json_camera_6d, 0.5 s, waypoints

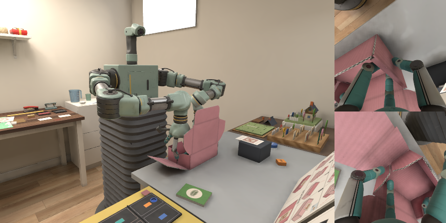R 53 187 879, -1 96 27, 48 -23 85, 91, tips 0 -23 147, 97 56 128, -23 13 147. L 196 171 1035, 17 98 5, 70 -16 69, 4, tips 0 12 145, 3 -7 145, -7 -8 142. Base. Camera 1236, 1 -97 -22
{"right": {"position": [0.053, 0.187, 0.879], "rotation": [-0.880, -0.138, 0.455, 0.475, -0.230, 0.849], "gripper": 0.091, "thumb": [0.000, -0.023, 0.147], "index": [0.097, 0.056, 0.128], "middle": [-0.023, 0.013, 0.147]}, "left": {"position": [0.196, 0.171, 1.035], "rotation": [-0.690, 0.083, 0.719, 0.703, -0.159, 0.693], "gripper": 0.004, "thumb": [0.000, 0.012, 0.145], "index": [0.003, -0.007, 0.145], "middle": [-0.007, -0.008, 0.142]}, "base": [0.000, 0.000, 0.000]}

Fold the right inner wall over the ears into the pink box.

{"right": {"position": [0.004, 0.128, 0.824], "rotation": [-0.976, 0.217, -0.006, -0.027, -0.092, 0.995], "gripper": 0.091, "thumb": [0.000, -0.023, 0.146], "index": [0.097, 0.056, 0.127], "middle": [-0.023, 0.013, 0.146]}, "left": {"position": [0.195, 0.179, 1.037], "rotation": [-0.687, 0.077, 0.722, 0.707, -0.157, 0.689], "gripper": 0.020, "thumb": [0.000, -0.013, 0.130], "index": [-0.022, 0.013, 0.119], "middle": [0.013, 0.008, 0.125]}, "base": [0.000, 0.000, 0.000]}
